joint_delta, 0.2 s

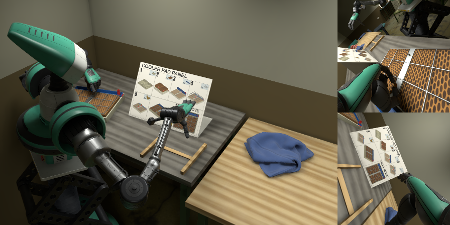R joints 31 64 -15 126 68 -54 -20, 513 -206 1031, 51 -1 -86, 50 82 28, 96, tips 15 -33 109, 21 127 110, 4 128 111, -12 128 107, -30 122 87. L joints -24 62 40 94 103 -101 -92, 308 490 888, -1 1 -100, -11 99 1, 7, tips 19 -30 107, 20 -59 107, 6 -45 62, -10 -43 56, -22 -42 50. Torso joints 250. Base. Camera -179 -1250 1923, 41 72 -56, 87 -50 -1

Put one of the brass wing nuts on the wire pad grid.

R499500500500500501500500t500499499i500501499m500500500r500500500l500501499 L445383616608422602759501t500500500i499497501m500500503r500501502l500501503 B500500500
